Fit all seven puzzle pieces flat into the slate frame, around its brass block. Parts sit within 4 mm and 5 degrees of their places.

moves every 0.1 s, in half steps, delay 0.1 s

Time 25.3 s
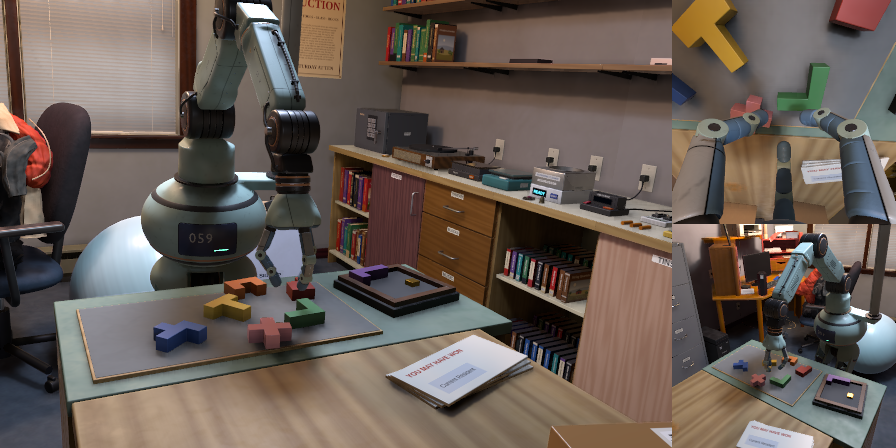C514 R486587488504600491600496502042t500471647i525514647m475514647e452473560

R461512427514502508500
R474514448506500504500
R484516470503500501500
R493510488
hold
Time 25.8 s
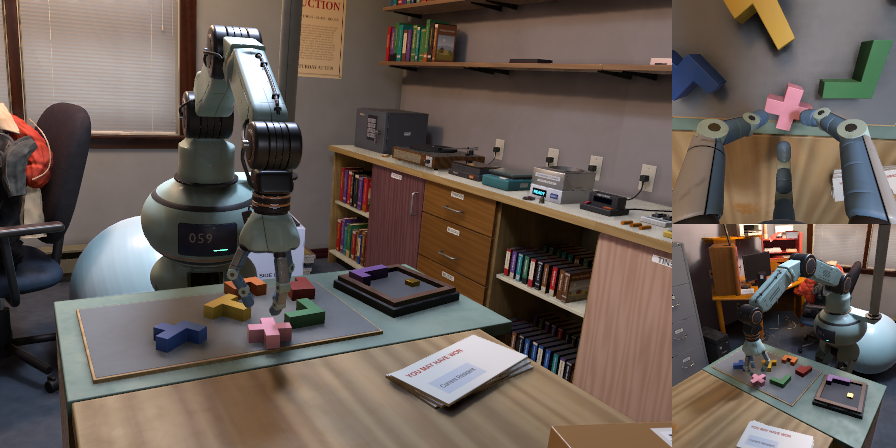C514 R477591473499600502600501501042t500471647i525514647m475514647e450492547

R500500500498500501500
hold
R502502499t500495500i505503500m495503500
R502508499t500484500i513508500m486508500
R500516500500502500500
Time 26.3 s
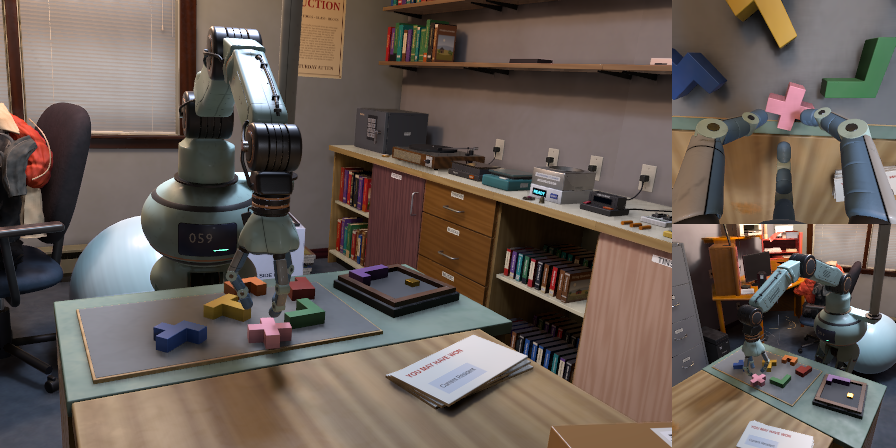C514 R478592473499600501600501501047t500468647i527515647m473515647e450493547

R500520500
R502520499i504502500
R502520499
R500520500
R500520500
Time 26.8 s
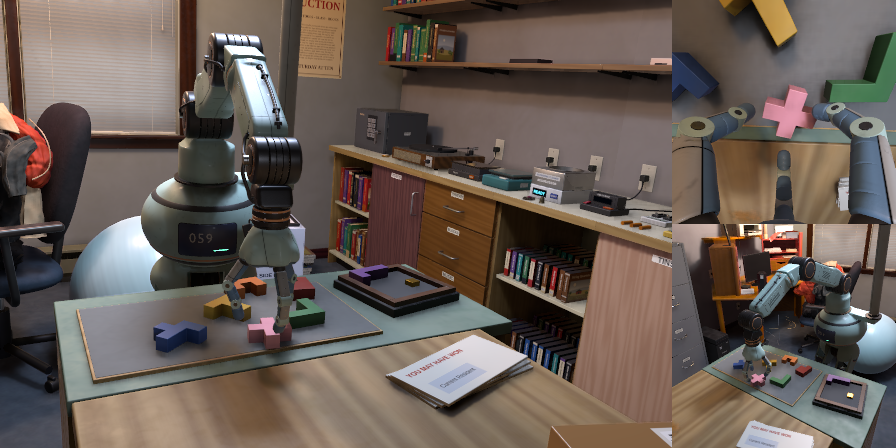C514 R478597473499600501600501500073t500455647i538522647m461522647e450496546

R500520500
R500518500
R500516500
R500510500
hold
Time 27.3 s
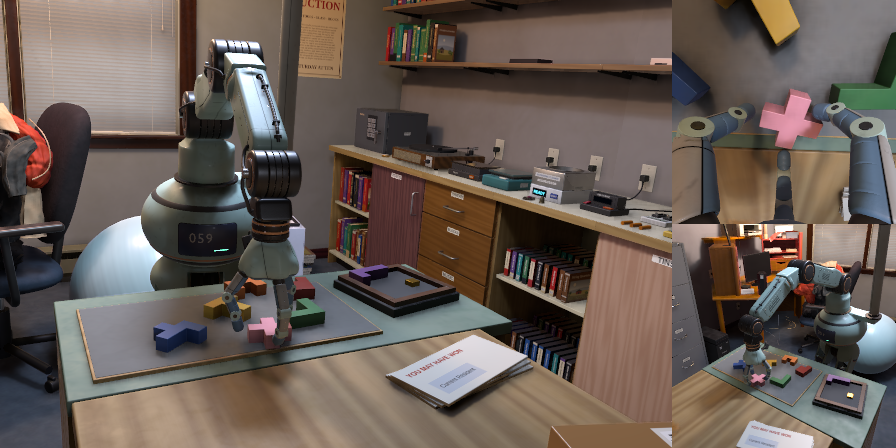C514 R478602473499600501600501500073t500455647i538522647m461522647e451499545

hold
Rt500505500i495497500m505498500
hold
Rt500506500m505497500
Rt500506500i495497500m505497500
Rt500502500i499499500m502499500
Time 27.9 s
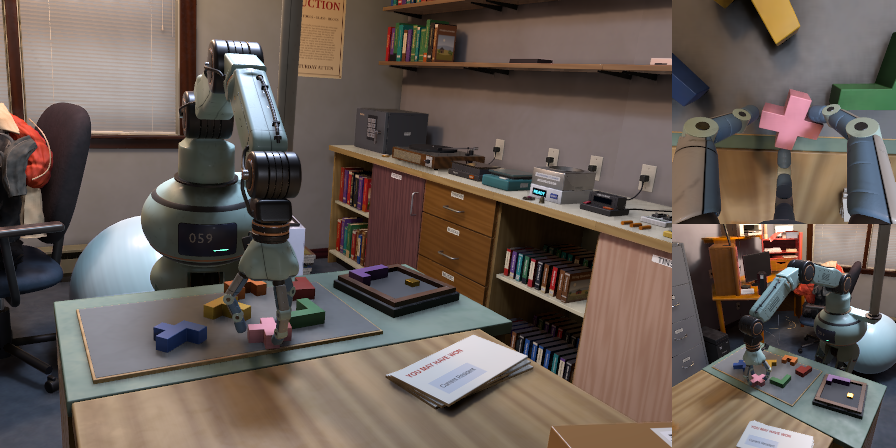C514 R478602473499600501600501500062t500461647i534519647m466520647e451499545

Rt500505499i494497499m506497499
R500498500t500508498i490494497m510494497
R500484500
R501466502t500507498i490495497
R506448510
R515436522500496500500
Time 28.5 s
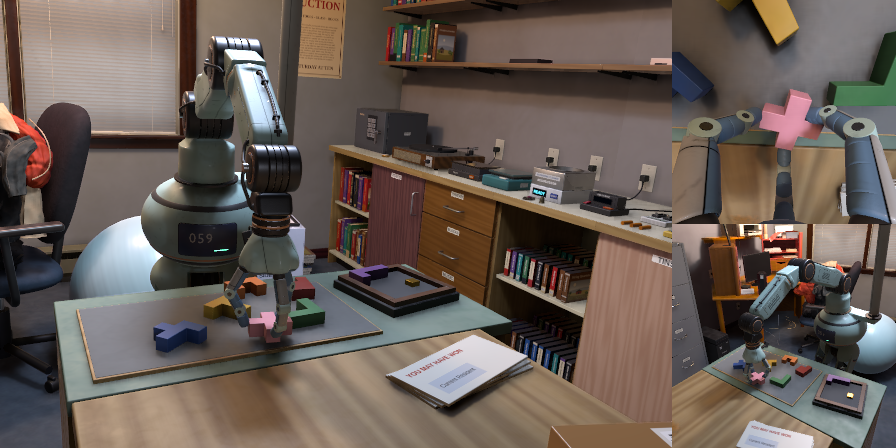C514 R478599473499600501600501500055t500464646i531517646m469518646e450497545

R534446545500492500500
R554468567500488500500
R565486580500486500500
R568494581502486499500
R566498582503484501500
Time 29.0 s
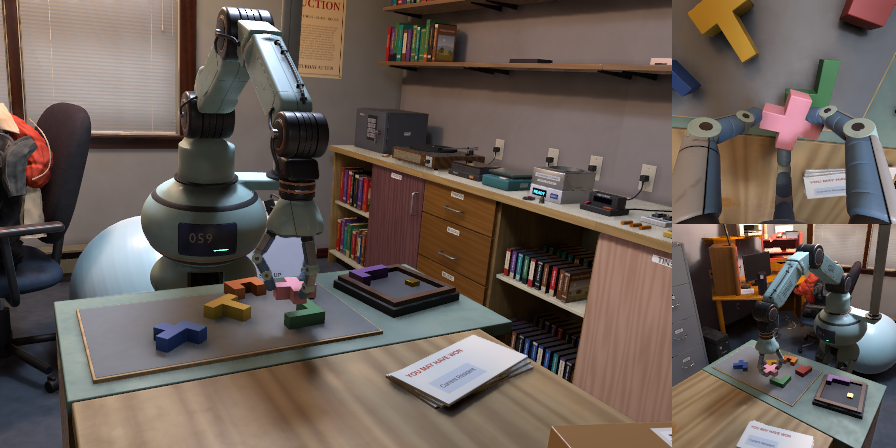C514 R489587487499600500600501508055t500465646i530518646m469518646e455482555

R565500580503482501500
R566502582502482499500
R566500582502482499500
R566500582500482500500i491494498m509496498
R566500582500484500500
